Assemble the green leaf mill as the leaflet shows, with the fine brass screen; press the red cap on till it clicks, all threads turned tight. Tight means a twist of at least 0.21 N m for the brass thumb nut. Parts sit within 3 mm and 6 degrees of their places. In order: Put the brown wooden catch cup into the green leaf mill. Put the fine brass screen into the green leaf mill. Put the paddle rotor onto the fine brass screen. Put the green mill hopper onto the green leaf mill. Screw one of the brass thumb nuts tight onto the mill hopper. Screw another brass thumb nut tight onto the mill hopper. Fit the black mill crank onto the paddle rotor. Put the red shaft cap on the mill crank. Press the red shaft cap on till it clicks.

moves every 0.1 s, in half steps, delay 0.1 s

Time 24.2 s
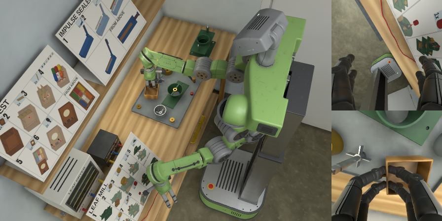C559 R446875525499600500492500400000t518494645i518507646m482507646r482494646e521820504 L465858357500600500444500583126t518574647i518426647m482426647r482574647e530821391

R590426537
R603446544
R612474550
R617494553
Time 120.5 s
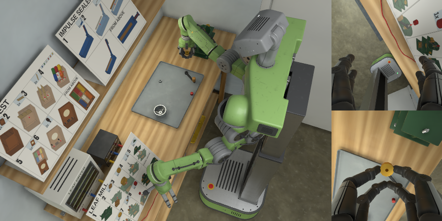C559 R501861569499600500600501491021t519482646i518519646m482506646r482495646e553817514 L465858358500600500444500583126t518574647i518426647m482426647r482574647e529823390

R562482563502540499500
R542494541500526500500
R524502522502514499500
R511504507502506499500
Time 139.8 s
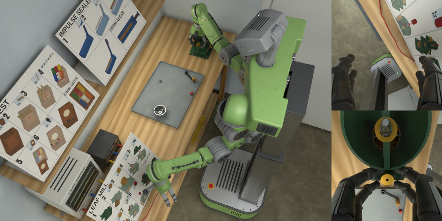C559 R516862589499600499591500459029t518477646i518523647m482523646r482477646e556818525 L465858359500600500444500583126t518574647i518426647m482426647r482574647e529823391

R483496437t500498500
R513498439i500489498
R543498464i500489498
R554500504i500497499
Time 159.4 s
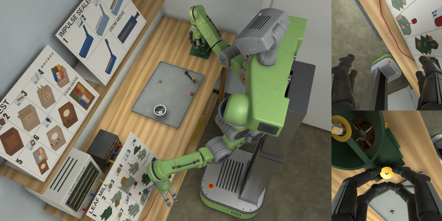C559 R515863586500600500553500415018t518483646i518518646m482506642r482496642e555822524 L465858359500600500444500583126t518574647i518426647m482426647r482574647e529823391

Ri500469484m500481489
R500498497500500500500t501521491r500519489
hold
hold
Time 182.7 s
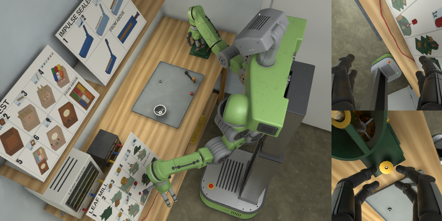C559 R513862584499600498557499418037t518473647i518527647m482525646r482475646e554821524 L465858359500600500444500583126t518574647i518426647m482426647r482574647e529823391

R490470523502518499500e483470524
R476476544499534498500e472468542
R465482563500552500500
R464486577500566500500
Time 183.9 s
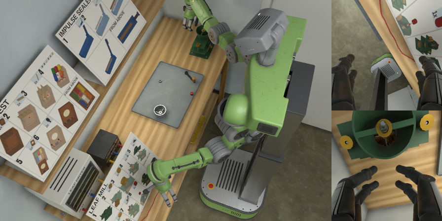C559 R509855621500600499437499422036t518474647i518527647m482526646r482475646e544807554 L465858359500600500444500583126t518574647i518426647m482426647r482574647e529823391

R577500536501580502500
R583502528501574502500
R582506517502564499500
R569510510502548499500
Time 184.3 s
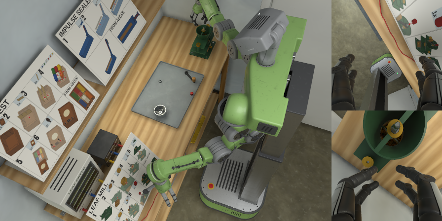C559 R524856629499600499404499471036t518474647i518527647m482526646r482475646e551808559 L465858359500600500444500583126t518574647i518426647m482426647r482574647e529823391

R544516504500530500500
R523524500500514500500
R510528500
R503526498
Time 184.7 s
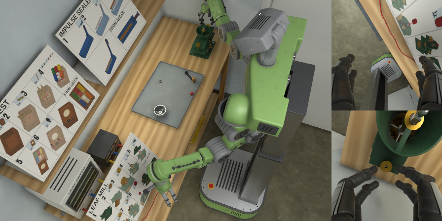C559 R534860631499600500400499496036t518474647i518527647m482526646r482475646e557812559 L465858359500600500444500583126t518574647i518426647m482426647r482574647e529823391

R500512497500500500500
hold
hold
R499498496500496500500t500505500i500496500m500496500r500504500
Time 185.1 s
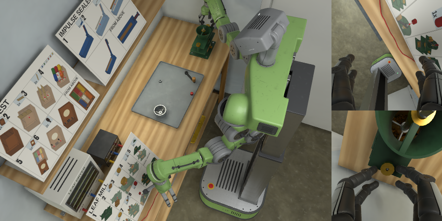C559 R535863631499600499400499497036t518474647i518526647m482526646r482475646e557813559 L465858359500600500444500583126t518574647i518426647m482426647r482574647e529823391

R496498495500492500500t500510500i500490500m500490500r500510500
R496498495t500504499i500494499m500494499r500506499
Rt500514495i500479493m500479493r500520493
Rt500523489i500468484m500470485r500530485
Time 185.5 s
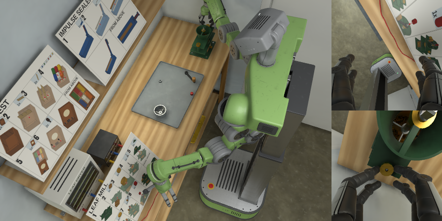C559 R534863631499600499400499493025t518480647i518521647m482520646r482481646e556813558 L465858359500600500444500583126t518574647i518426647m482426647r482574647e529823391

Rt500526488i500466482m500469483r500531483
Rt500527488i500465482m500479489r500521489
hold
hold
hold
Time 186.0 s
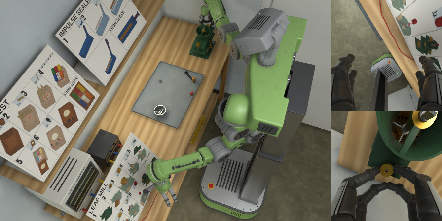C559 R534863631499600499400499493021t518482646i518519646m482505641r482495641e557813558 L465858359500600500444500583126t518574647i518426647m482426647r482574647e529823391

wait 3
R502498496500510500500
R503498498500522500500
R505498496500536500500
R508498497500546500500
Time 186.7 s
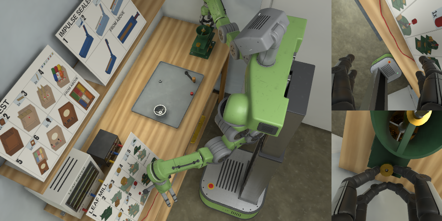C559 R535863631499600499400499504021t518482646i518519646m482505641r482495641e557813558 L465858359500600500444500583126t518574647i518426647m482426647r482574647e529823391

R509498495500550500500
R509498495500550500500
R508498494500548500500
R505498493500542500500
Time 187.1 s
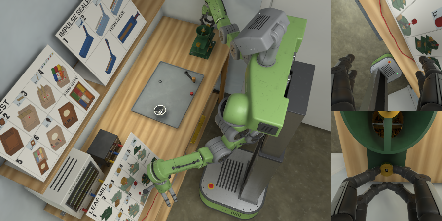C559 R536863630499600499408500539019t517483646i518518646m482505641r482495641e557815558 L465858359500600500444500583126t518574647i518426647m482426647r482574647e529823391

R503498495500526500500
hold
hold
Rt502519492i499473488m500485492r500515492
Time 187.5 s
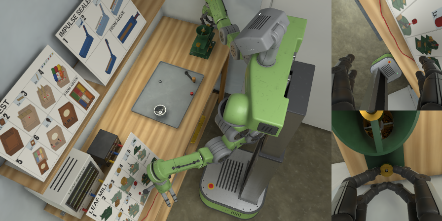C559 R537863630499600499415500552019t516482646i518518646m482505641r482495641e558816558 L465858359500600500444500583126t518574647i518426647m482426647r482574647e529823391

Rt501507498i500490497m500495498r500505498
Rt500499500i500501500m500501500r500499500
Rt500499500i500501500m500501500r500499500
Rt500499500i500502500m500501500r500499500
R502498499t500498500i500502500m500502500r500498500
Rt500495500i500505500m500508501r500492501
Rt501493500i500505500m500513503r500487503
Rt502493500m500513503r500487503
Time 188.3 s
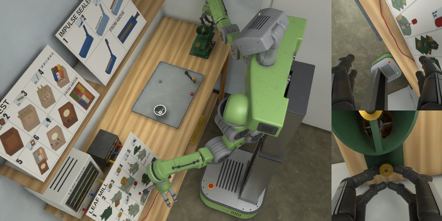C559 R537863630499600499415500553027t516478646i518522646m482509642r482491642e558815558 L465858359500600500444500583126t518574647i518426647m482426647r482574647e529823391

Rt502495500m500510503r500490503
Ri500502501m500506502r500494502
Rt500502500m500504501r500496501
Rt500504501i500502501
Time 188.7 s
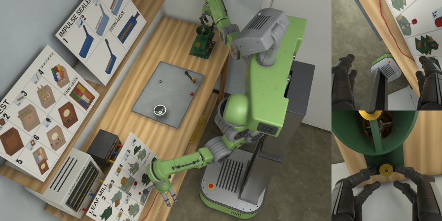C559 R537863630499600499415500553038t518471646i518525646m482523646r482478646e558816558 L465858359500600500444500583126t518574647i518426647m482426647r482574647e529823391

Rt500503500
R500496497
R500480497
R499458493i500501500
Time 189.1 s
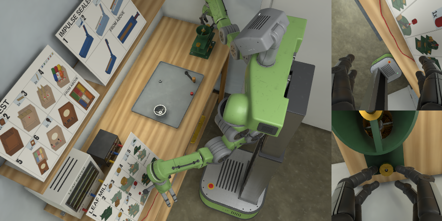C559 R537863630499600499415500553035t518475646i518526647m482525646r482476646e558815558 L465858359500600500444500583126t518574647i518426647m482426647r482574647e529823391

R491436479i500499499
R482426464
R472424445500502500500
R467428429i500499500
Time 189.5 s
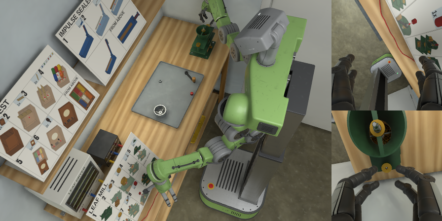C559 R535851627499600500415499553035t518475646i518526646m482525646r482475646e557813556 L465858359500600500444500583126t518574647i518426647m482426647r482574647e529823391

R464444412
R460464391497502500500
R462490380
R466516379497502500500
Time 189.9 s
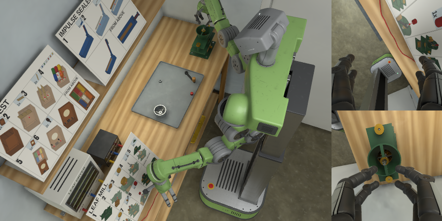C559 R527840609499600501416498554034t518475646i518525646m482525646r482475646e555806542 L465858359500600500444500583126t518574647i518426647m482426647r482574647e529823391

R471538383e509522409
R477554386496502498500e516534414
R478562388e520546418
R481566388497502500500
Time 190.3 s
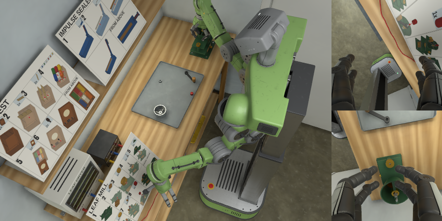C559 R520846584499600501417499555034t518475646i518525646m482525646r482475646e558811522 L465858358500600500444500583126t518574647i518426647m482426647r482574647e529823391

R481562388
R481564388497502500500
R481562395497504500500
R481556405e529532449
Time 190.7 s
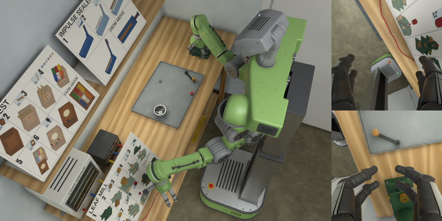C559 R515860560499600501417499556034t518475646i518525646m482525646r482475646e563824505 L465858358500600500444500583126t518574647i518426647m482426647r482574647e529823391

R485544423e525514460
R488530446e517510476
R494518469
R499506488
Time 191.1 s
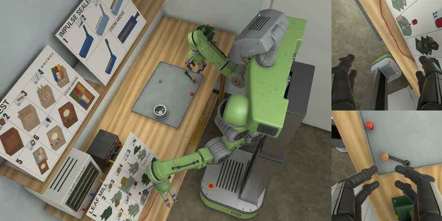C559 R511869544500600500418499558034t518475646i518525646m482525646r482475646e568829497 L465858358500600500444500583126t518574647i518426647m482426647r482574647e529823391

hold
hold
R503504500
R503520498t500502500i500497500m500497500r500503500
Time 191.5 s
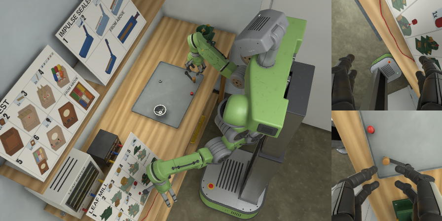C559 R511870542499600500418499558034t518475646i518525646m482525646r482475646e569830496 L465858358500600500444500583126t518574647i518426647m482426647r482574647e529823391

R503538498t500505499i500492498m500492498r500508498
R502548499t500501500i500498500m500498500r500502500
R502552499i500502501m500502501r500498501
R503546500r500495501
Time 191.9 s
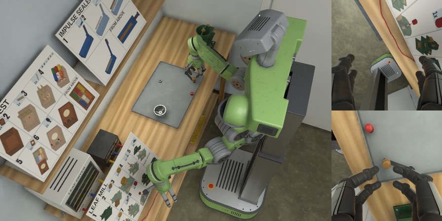C559 R511878542500600500418500558026t518478646i518520645m482520645r482480645e569834495 L465858358500600500444500583126t518574647i518426647m482426647r482574647e529823391

R504538499
R503520500
R502506499
hold
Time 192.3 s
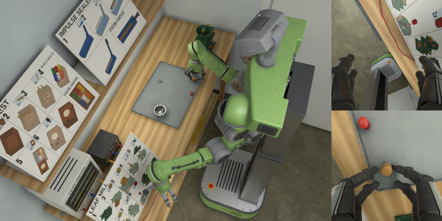C559 R511886542500600500418500558032t518476646i518524647m482524647r482476646e570839495 L465858358500600500444500583126t518574647i518426647m482426647r482574647e529823391

hold
Rt500502500i500497499m500496499r500502500
Rt500504500i500494499m500494499r500505500
Ri500495500m500494500
Rt500504500i500496500m500495500r500504500
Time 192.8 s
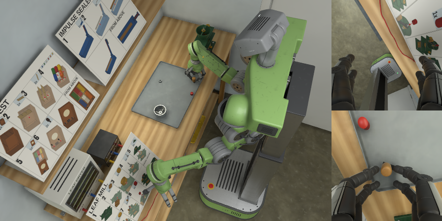C559 R511886542499600500418499558026t518479646i518521646m482520646r482478646e570839495 L465858358500600500444500583126t518574647i518426647m482426647r482574647e529823391

Rt500504500i500496500m500496500r500505500
Rt500504500i500495500m500495500
Rt500504500m500495500r500504500
Rt500499500i500501500m500495500r500505500
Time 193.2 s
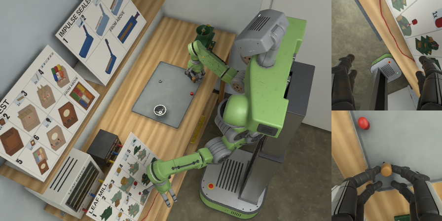C559 R511886542499600500418499558019t518482647i518517647m482515647r482483646e570839495 L465858358500600500444500583126t518574647i518426647m482426647r482574647e529823391

Rm500495500
Rm500495500r500505500
Rm500495500r500505500
Rm500495500r500505500
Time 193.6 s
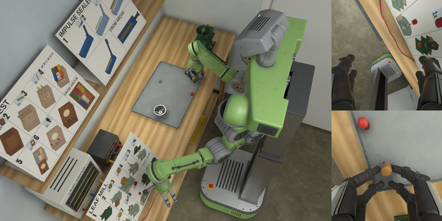C559 R511886542499600500418499558021t518481647i518518647m482509647r482488646e570839495 L465858358500600500444500583126t518574647i518426647m482426647r482574647e529823391

Rm500495500r500505500
Rr500505500
Rt500501500i500498499m500498499r500501499
Rt500511496i500484494m500485492r500515492
Rt500502500i500498500m500498499r500504499
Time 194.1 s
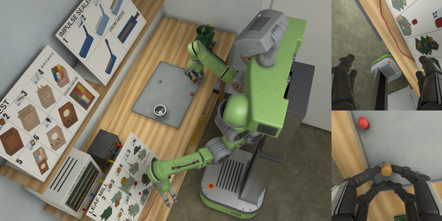C559 R511886542499600500418499558021t518481646i518518647m482506647r482492647e570839495 L465858358500600500444500583126t518574647i518426647m482426647r482574647e529823391

Rt500504499i500495499m500493497r500507498
Rt500513495i500481492m500480489r500520490
Rt500523489i500468483m500467478r500532479
Rt500525487i500466480m500465475r500534476
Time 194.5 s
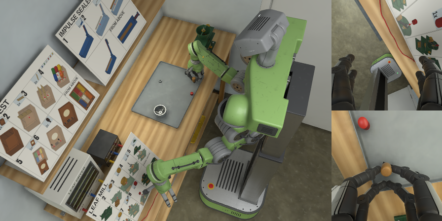C559 R511886542499600500418499558017t518483646i518516646m482505646r482493646e570839495 L465858358500600500444500583126t518574647i518426647m482426647r482574647e529823391

Ri500466481r500534477
R503496500
R503480500t500524488
R504464502
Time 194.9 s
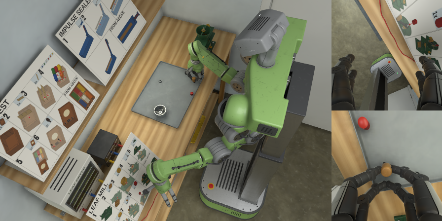C559 R511886542499600500418499558015t518484646i518515646m482504646r482494646e570839495 L465858358500600500444500583126t518574647i518426647m482426647r482574647e529823391

R509456518500494500500
R513452539500490500500
R517440563500484500500
R523430581500480500500
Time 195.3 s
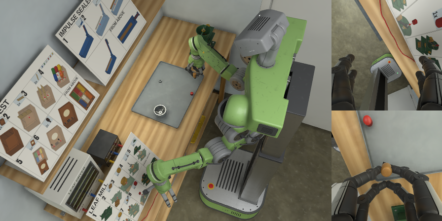C559 R512877546499600500416499554015t518484646i518515646m482504646r482494646e569834497 L465858358500600500444500583126t518574647i518426647m482426647r482574647e529823391

R528422590500478500500
R532418592500476500500
R535418592502476499500e479440560
R540420593502474499500e481442563 Le500502500
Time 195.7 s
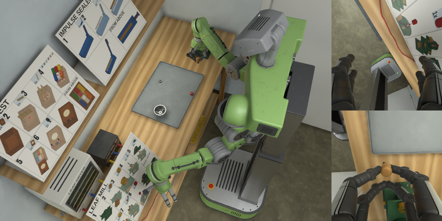C559 R518861564499600499408499540015t518484646i518515646m482504646r482494646e563822507 L465858358500600500444500583126t518574647i518426647m482426647r482574647e529823391

R547430595502474499500
R557438595503472500500
R567442592503472500500
R574448584502472499500
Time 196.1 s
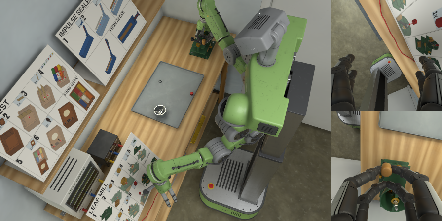C559 R528846585499600499402499522015t518484646i518515646m482504646r482494646e561809521 L465858359500600501444500583126t518574647i518426647m482426647r482574647e529823391

R571458571502476499500
R562472553503482500500
R543490532
R525504516
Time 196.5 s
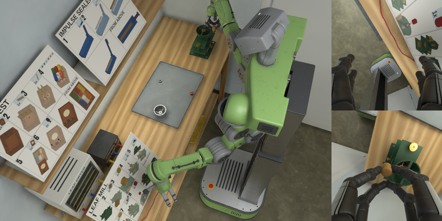C559 R542837601499600499400499504015t518484646i518515646m482504646r482494646e564799532 L465858359500600500444500583126t518574647i518426647m482426647r482574647e529823391

R509506505
R503500500500500500500
R500498497
hold
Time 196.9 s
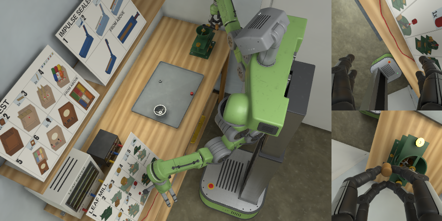C559 R545838603499600499400499503015t518484646i518515646m482504646r482494646e565800533 L465858359500600500444500583126t518574647i518426647m482426647r482574647e529823391

hold
hold
R500498497500498500500
hold
R500502497500498503500
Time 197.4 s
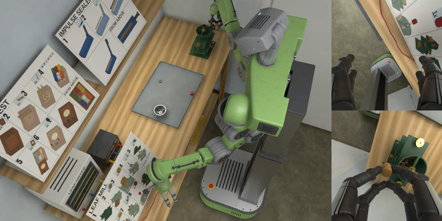C559 R545838603499600499400499503015t518484646i518515646m482504646r482494646e565800533 L465858359500600500444500583126t518574647i518426647m482426647r482574647e529823391

R500508497
R502512499500500500500
R502512499
R502510499
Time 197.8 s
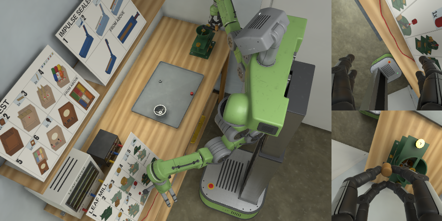C559 R545840603499600499400499502015t518484646i518515646m482504646r482494646e565801533 L465858359500600500444500583126t518574647i518426647m482426647r482574647e529823391

R500510497
R502510496
R503510498
R503510498
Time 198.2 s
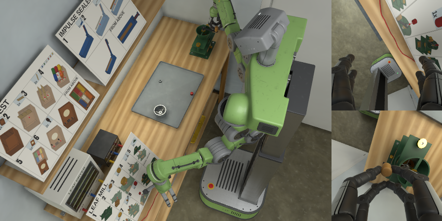C559 R545843603499600499400499502015t518484646i518515646m482504646r482494646e565803533 L465858359500600500444500583126t518574647i518426647m482426647r482574647e529823391

R502510499
R503510498502500506500
R505508496505500509500
R505502496503500508500
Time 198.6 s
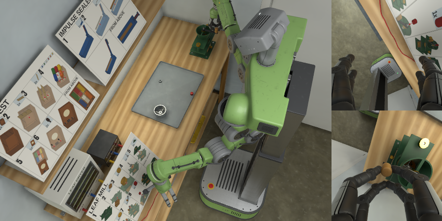C559 R545845603497600500400497502015t518484646i518515646m482504646r482494646e566806532 L465858359500600500444500583126t518574647i518426647m482426647r482574647e529823391

hold
hold
hold
Rt500512495i500481492m500481490r500519490
Rt500501500i500499500m500499500r500501500
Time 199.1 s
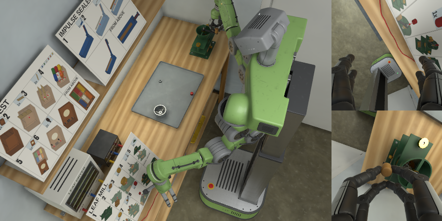C559 R545846603494600501400494502015t518484646i518515646m482504646r482494646e567808531 L465858359500600500444500583126t518574647i518426647m482426647r482574647e529823391

Rt500499500i500501500m500501500r500499500
Rt500499500i500501500m500501500r500499500
Rt500498499i500501499m500501499r500499499
Rt500498499i500502499m500502499r500498499
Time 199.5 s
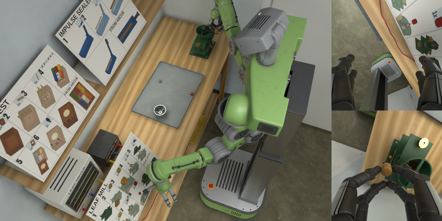C559 R545846603494600501400494502020t518482646i518518646m482506647r482492647e567808532 L465858359500600500444500583126t518574647i518426647m482426647r482574647e529823391

Rt500491500i500508500m500512500r500488500
Rt500490501i500509501m500518501r500484501
Rt500494501i500506501m500516501
Rt500499500i500502500m500510500r500492500
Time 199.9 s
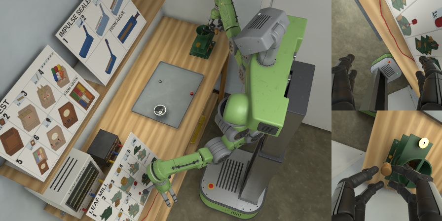C559 R545846603494600501400494502033t518474646i518523646m482515647r482483646e567808532 L465858359500600500444500583126t518574647i518426647m482426647r482574647e529823391

R502494499t500503500
R502486499
R500474497500500497500
R500466497498500491500
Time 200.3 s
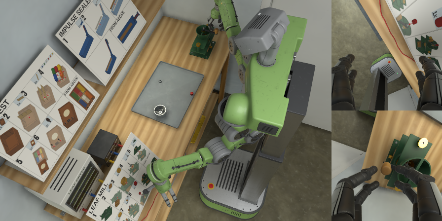C559 R545845603494600501400494502035t518475646i518525646m482525647r482475647e567807532 L465858359500600500444500583126t518574647i518426647m482426647r482574647e529823391

R500470497497500490500
R500484497
hold
hold
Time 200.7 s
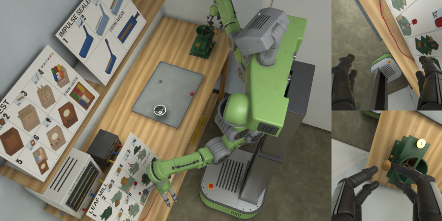C559 R545839603499600500400499502034t518475646i518525646m482525647r482475646e565801533 L465858359500600500444500583126t518574647i518426647m482426647r482574647e529823391

R497492500500480500500t500502500i500498500m500497500r500503500
R492484499500460500500t500504500i500496500m500495500r500505500
R484482500501442502500t500504500e492490503
R480488498501428502500t500504500i500496500m500495500r500505500e491498505
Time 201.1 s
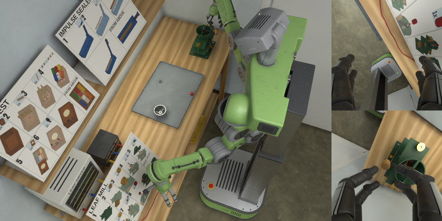C559 R544838603500600499401499488031t518477646i518524646m482523647r482477646e565799533 L465858359500600500444500583126t518574647i518426647m482426647r482574647e529823391

R478496497500422500500t500504500i500496500m500495500r500505500e490496503
R478500497500420500500t500504500m500495500r500505500e490500503
R480508498501420502500t500504500i500496500m500495500r500505500
R480512498501424502500t500504500i500496500m500495500r500505500
